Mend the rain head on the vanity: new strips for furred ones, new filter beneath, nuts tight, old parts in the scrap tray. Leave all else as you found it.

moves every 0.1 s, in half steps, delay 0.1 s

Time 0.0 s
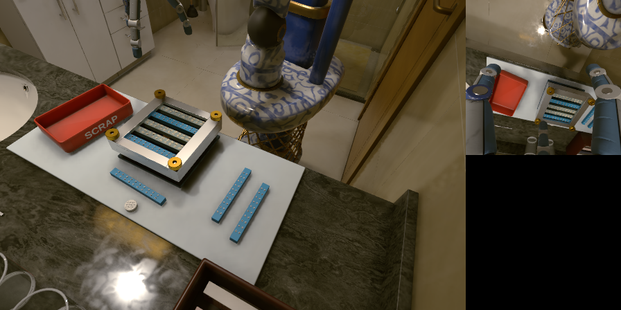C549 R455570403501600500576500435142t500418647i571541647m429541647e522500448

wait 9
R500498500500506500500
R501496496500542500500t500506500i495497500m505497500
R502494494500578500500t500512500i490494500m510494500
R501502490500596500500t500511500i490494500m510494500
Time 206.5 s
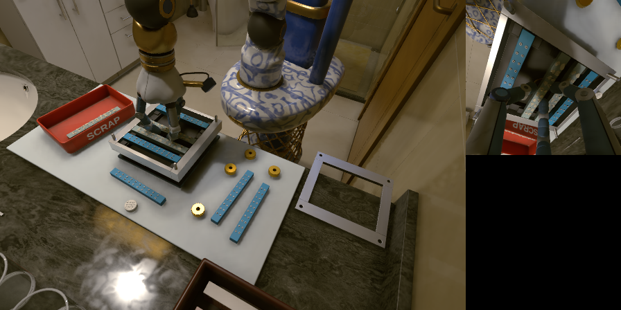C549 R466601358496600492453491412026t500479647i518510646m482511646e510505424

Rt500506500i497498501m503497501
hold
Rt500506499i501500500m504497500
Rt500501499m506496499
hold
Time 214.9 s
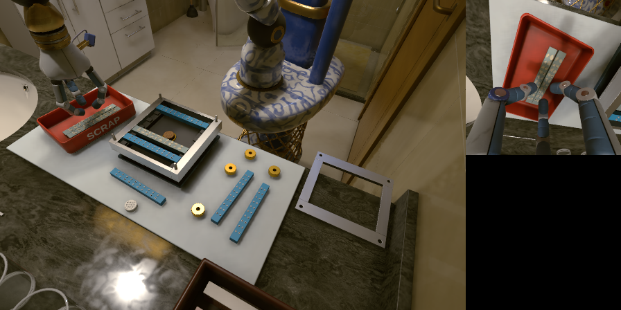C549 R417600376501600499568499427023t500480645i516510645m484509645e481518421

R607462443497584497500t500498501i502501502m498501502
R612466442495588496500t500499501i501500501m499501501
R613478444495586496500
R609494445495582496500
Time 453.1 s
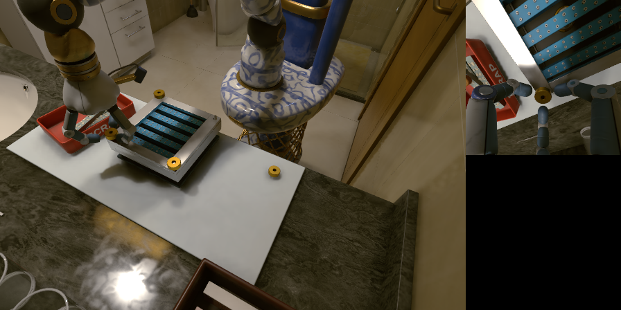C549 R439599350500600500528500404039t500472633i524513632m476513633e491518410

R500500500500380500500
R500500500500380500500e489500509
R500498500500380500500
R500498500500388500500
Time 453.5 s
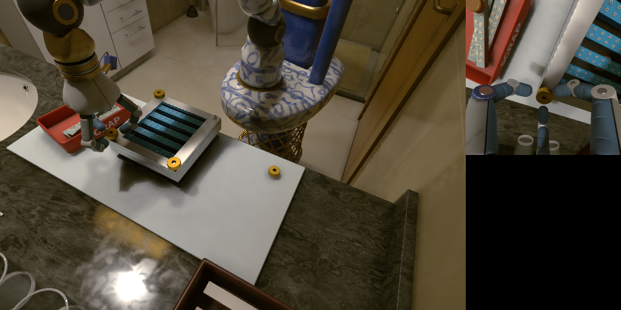C549 R439599350500600500587500451039t500472633i524513632m476513633e489518412

R500500500500428500500
hold
R500500500500496500500
hold
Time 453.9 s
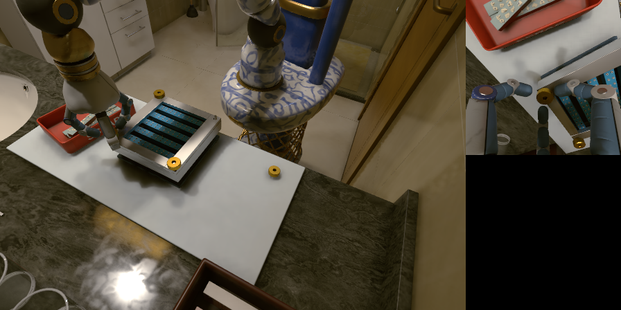C549 R439599350500600500600500503039t500472633i524513632m476513633e487518413

hold
Rt500504500i498499500m503499500
Rt500506500i496498500m505498500
Ri496498500
Rt500504500i496498500m505497500
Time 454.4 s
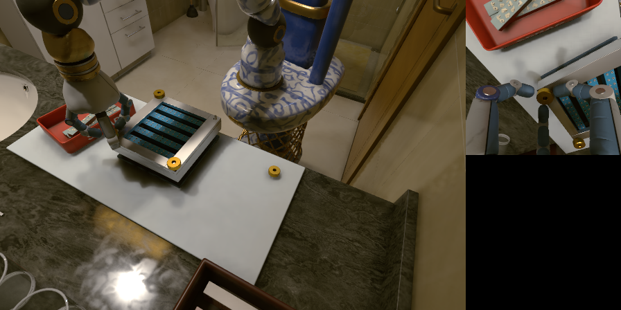C549 R439599350500600500600500503030t500478633i521512632m480512633e487518413

Ri496498500m505497500
Rt500503500i496498500m505497500
Rt500503500i501500500m505497500
Rt500504500i501500500m500500499
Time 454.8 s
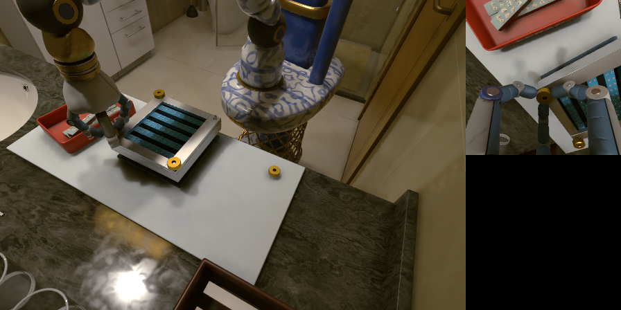C549 R439599350500600500600500503024t500481633i518511633m484509634e487518413

Rt500504500
Rt500500499i497499499m503498498
Rt500501498i494497497m507496497
Rt500500498i495498497m506496497
R500498500500508500500t500501499i496498498m505497498
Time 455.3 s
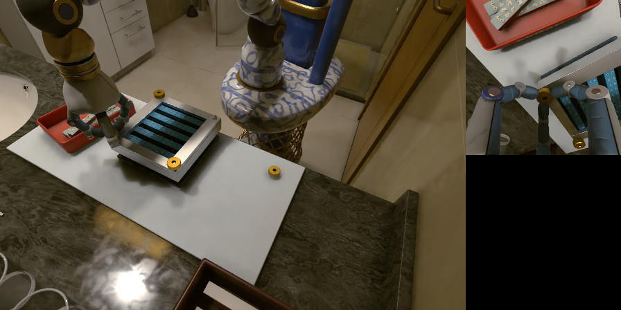C549 R439599350500600500600500503022t500482632i518510633m485509633e487518413

R500498500500546500500
R499498502500588500500
R499498502498608499500i496499498
R500500500498612499500i495499498m505497497
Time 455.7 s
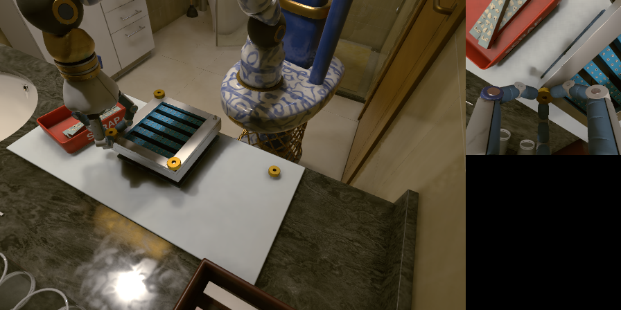C549 R439599350500600500592500461022t500482632i519509633m485509633e488518412

R500500500500614500500t500502499
R502500501501614498500m505497497
R502498501498612499500i494499497
R502498501498612499500
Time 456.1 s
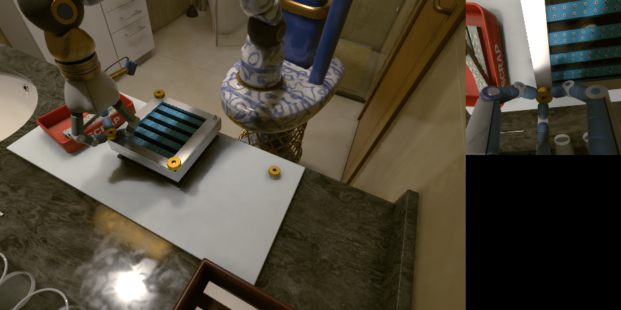C549 R439599351500600499523499403022t500482632i519509633m485508633e492517410

R502500499500612500500
R501500498501612498500t500503498i495499498
R501498498499614498500
R501500498498614499500
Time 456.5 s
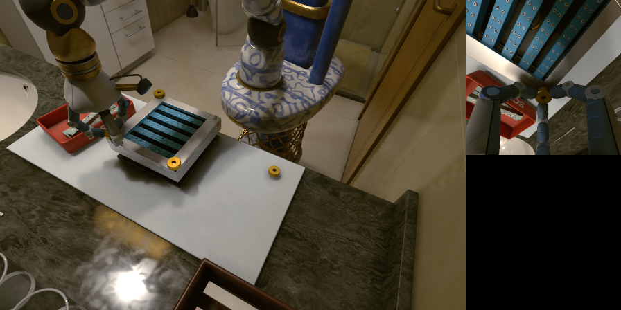C549 R439599351500600499453499412021t500481632i518509632m485508633e494518407

R501500498500612500500
R501500498500612500500e521506479
R501500498500612500500
R501500496500614500500
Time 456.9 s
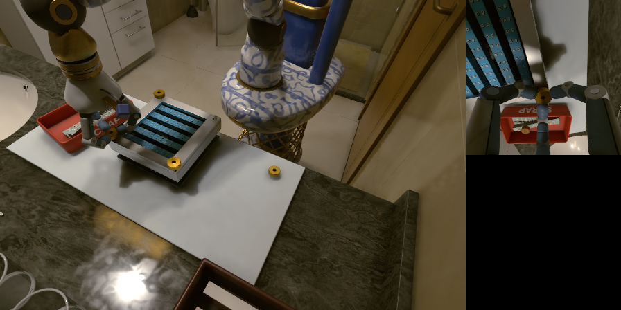C549 R439599351499600500403499475021t500481632i517509632m484508633e498518404

R501500496498614499500
R501500498498612499500i498499498
R499500498500612500500
R499500498500614500500
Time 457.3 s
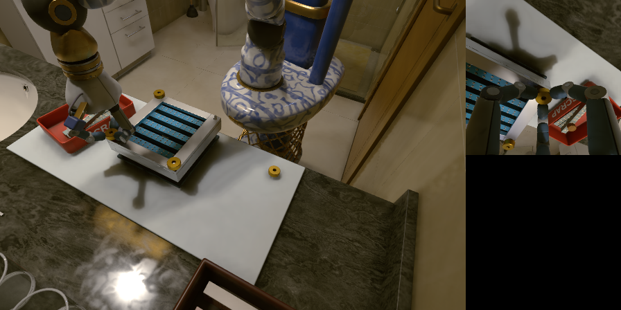C549 R439599351499600500423500563022t500482632i517510632m484508633e502520400

R499500498498614499500
R498500499498612499500
R498500499500612500500
R498500499500614500500
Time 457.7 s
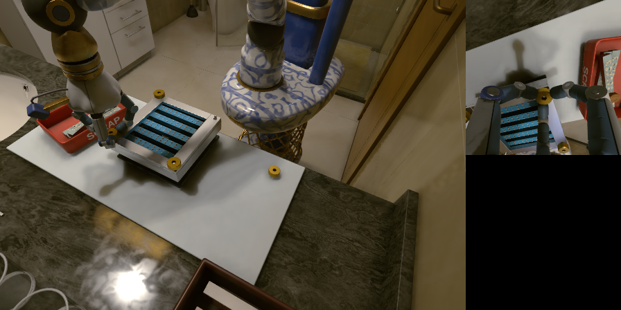C549 R439599351500600500484500599022t500482632i517510632m484509633e504521397

R500500500500614500500e518516474
R499500502500606500500
R498500501500566500500
hold
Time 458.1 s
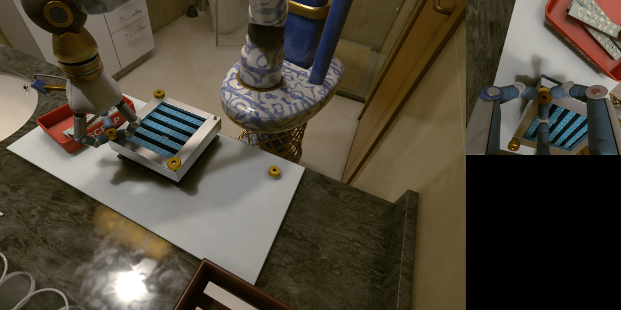C549 R439599350499600500560500580021t500482632i518510632m485509633e508524392

R499500502500504500500
hold
hold
R499500502500494500500t500502499i497499499m504497497
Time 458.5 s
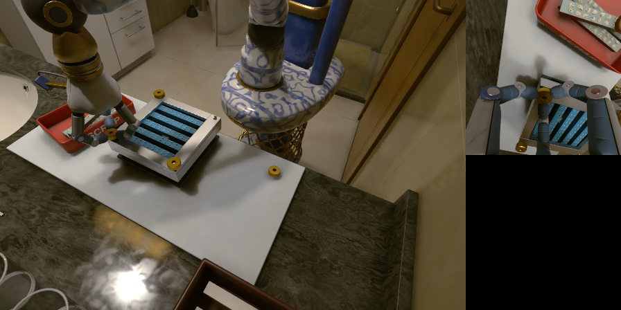C549 R439599350499600500562501578021t500482632i518510632m485509633e508524392

R499500502500482500500t500501500i499500500m502499499
R499500502500444500500t500499500i501500500m500501500
R498500501500406500500t500499500i501501500m499501500
R498498501502386501500t500498500i502501500m499502500
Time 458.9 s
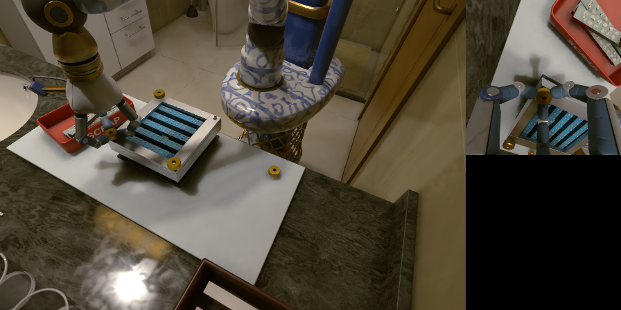C549 R439599351500600500528501596024t500480632i519510632m483509634e507523394

R500498500502380501500t500498500i503501500m498502500
R500498500500380500500t500494499i505503500m495504499
R500500500500382500500t500494500i505503500m493504499
R498500499500382500500t500495500i502502500m495503499
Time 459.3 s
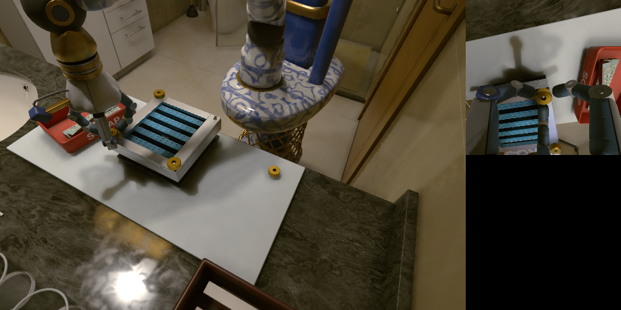C549 R439599351500600500444500583035t500475632i523513632m479512633e503520399

R498500499502382501500
R500500500502380501500
R500498500500380500500
R499498502500382500500
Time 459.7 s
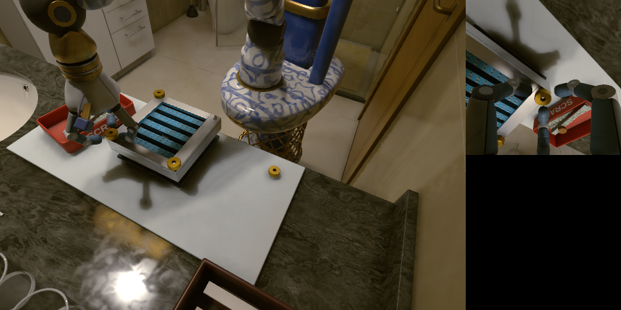C549 R439599350499600500402499520039t500473632i523513632m476514632e500519401

R500500500502382501500
R501500498502382501500
R498498499500382500500e489498509
R500498500500382500500
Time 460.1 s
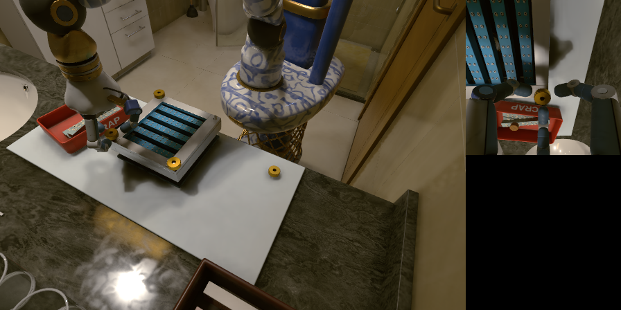C549 R439599350499600500421500438039t500473632i523514632m476514632e497518405

R500500500502380501500
R500500500502380501500
R500500500502382501500
R500500500500382500500
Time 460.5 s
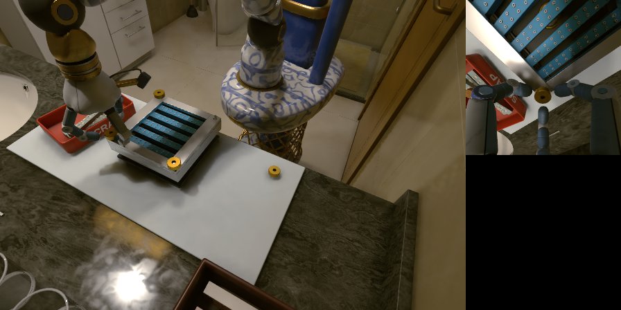C549 R439599350499600500497500400039t500473632i523514632m476514632e494518408

R500500500500382500500
R500500500502380501500
R500500500502380501500
R498500499500382500500
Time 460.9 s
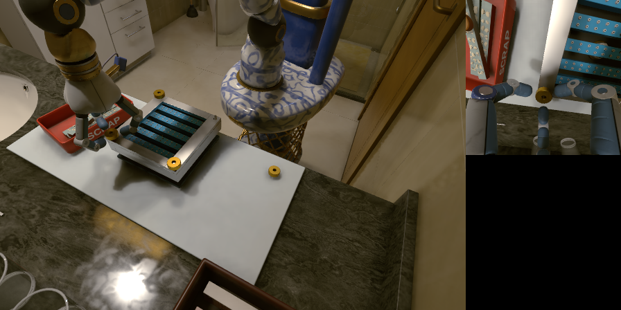C549 R439599350500600500582500443039t500473632i523514632m476514632e489518411

R498498499500390500500
R500498500499430502500
R502500501499474502500
R500500500500496500500
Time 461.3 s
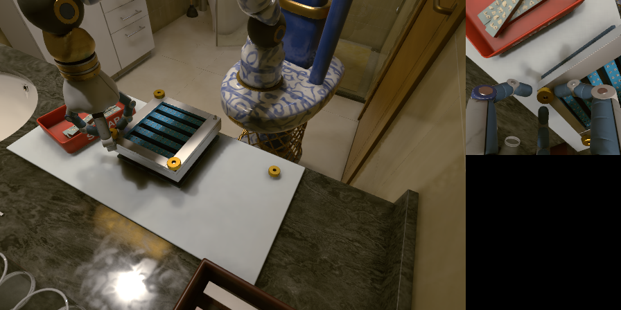C549 R439599350499600500600500492039t500473632i523514632m476514632e487518413

R500500500
hold
Rt500504500i498499500m502499500
Rt500506500i496498500m504498500
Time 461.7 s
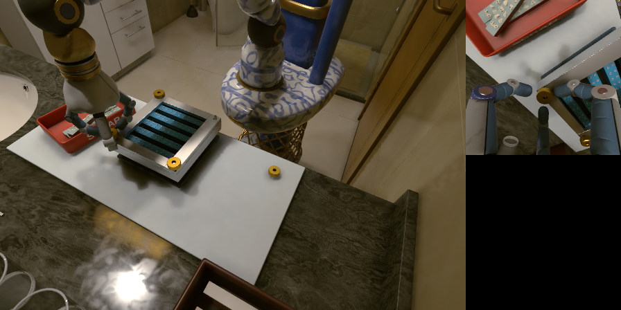C549 R439599350500600500600500492038t500473632i523513632m476514632e487518413

Rm504498500
Rt500503500i496498500m504498500
Rt500502500i496498500m504497500
Rt500502500m504497500
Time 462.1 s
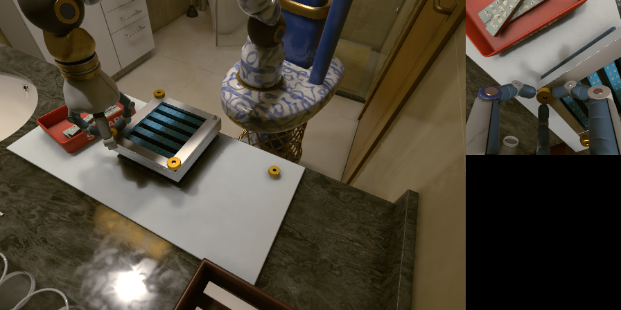C549 R439599350500600500600500492028t500479632i519511632m481511632e487518413

Rt500503500i501500500m504497500
Rt500503500m504498500
Rt500504500m500501500
Rt500504500m499501500
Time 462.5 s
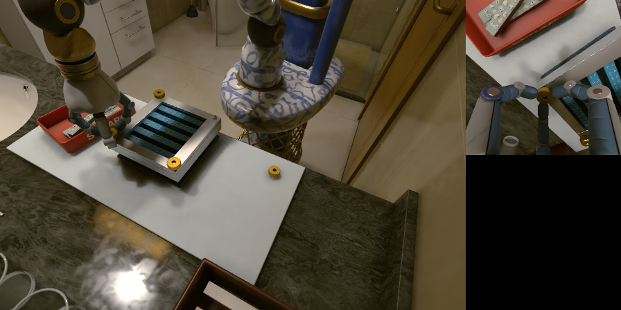C549 R439599350500600500600500492024t500482632i520511632m484509633e487518413

Rt500500499i497499499m503498498
Rt500502497i493496496m509495495
R500500500500508500500t500503497i493496496m509494495
R500498500500550500500t500504497i492496496m509495495
R499498502500594500500t500505498
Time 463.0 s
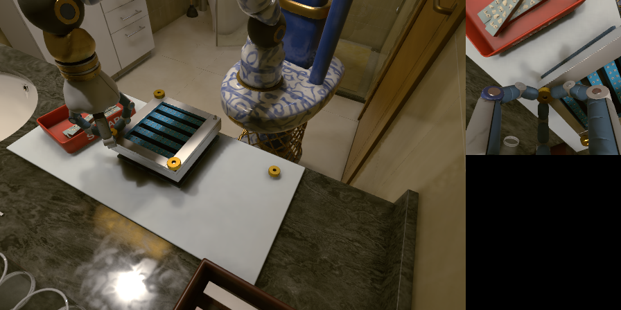C549 R439599350500600500599500490021t500483631i519510632m485508632e487518413

R500500500500616500500t500505497i491496495m509495494
R502500501498620499500t500506496i490496494m510494493
R502500501498622499500t500507495i489495493m511494492
R502500501498622499500i488495493m512494492
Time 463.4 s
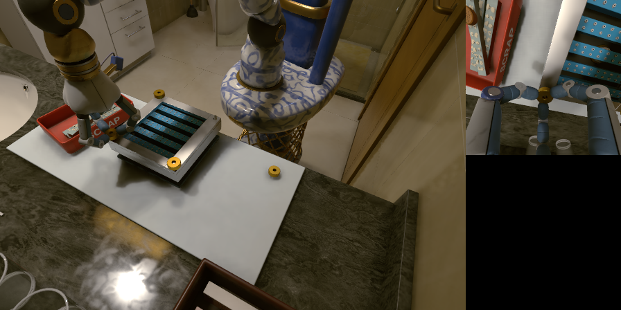C549 R438599350499600500564500423021t500483632i519509632m486508632e490518411

R502500499501620498500
R502500499501620498500
R501500496498622499500
R501500496498622499500e521502479
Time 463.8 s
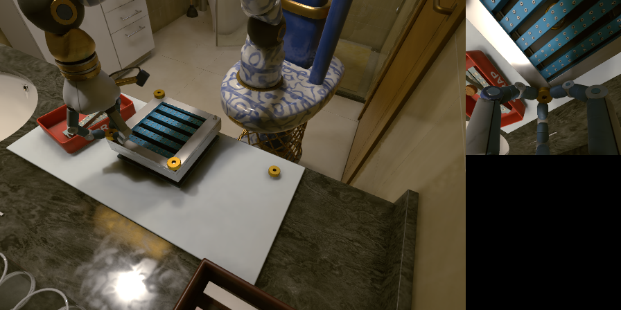C549 R439599351500600501470500405020t500482632i518509632m485507632e494518407

R501500496498620499500
R501500496500620500500
R501500496500622500500
R499500496500622500500
